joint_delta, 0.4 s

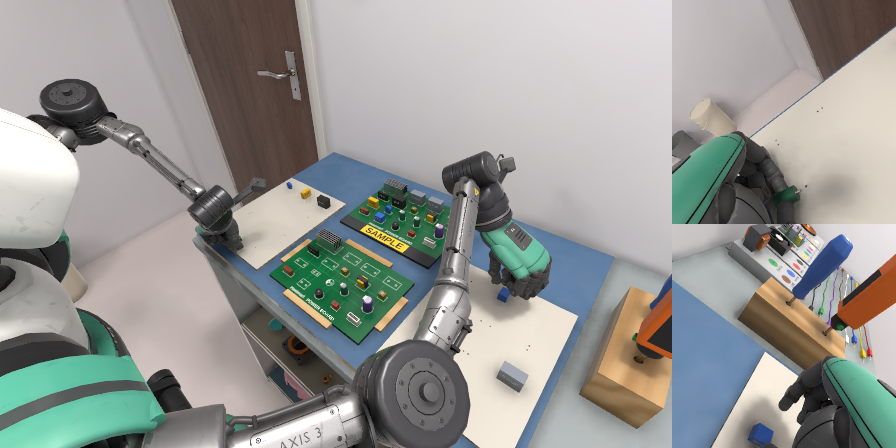R joints 90 31 -57 61 28 -115 101, 665 -352 64, -1 0 -100, -1 -100 0, 21, tips 15 21 124, 15 71 125, 7 44 74, -10 40 66, -21 39 59. L joints 132 39 -124 128 81 -100 170, 434 193 18, 12 -1 -99, -12 -99 0, 0, tips 17 -35 106, 19 -53 108, 7 -44 74, -10 -40 66, -22 -39 59. Torso joints 133. Base. Camera 216 -425 551, 51 57 -64, 69 -72 -10

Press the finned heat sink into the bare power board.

R501499500498500500499501t500500500i500500500m500500500r500500500l501500500 L498500498498498502498500t501495499i501506497m500500495r500500496l501499496 B500500500
